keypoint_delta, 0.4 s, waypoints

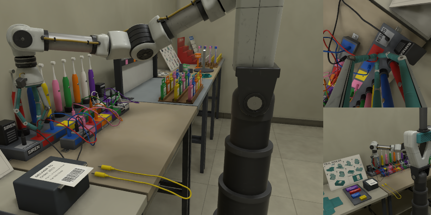R -422 318 782, 0 100 1, -95 0 30, 1, tips 0 -6 199, 7 4 199, -7 4 199. Base. Camera 391, 0 31 95, 100 1 0

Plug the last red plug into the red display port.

R500500500517501495483501505t500489501i508505501m492505501 B500500500
